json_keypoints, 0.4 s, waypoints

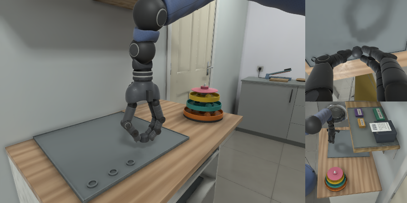R 585 109 912, -1 1 -100, -10 -99 -1, 24, tips 0 -23 176, 15 24 177, -15 22 177. Base. Camera 149 389 1167, 78 -57 -27, -59 -81 0
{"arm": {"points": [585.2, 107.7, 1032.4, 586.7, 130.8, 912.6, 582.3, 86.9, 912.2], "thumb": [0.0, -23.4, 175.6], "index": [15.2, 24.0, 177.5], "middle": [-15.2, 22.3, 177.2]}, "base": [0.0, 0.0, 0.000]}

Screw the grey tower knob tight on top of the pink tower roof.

{"arm": {"points": [618.7, -48.4, 1085.1, 615.4, -32.1, 965.3, 619.9, -61.2, 964.8], "thumb": [0.0, -12.0, 171.1], "index": [15.2, 14.1, 174.5], "middle": [-15.2, 13.9, 174.4]}, "base": [0.0, 0.1, 0.000]}
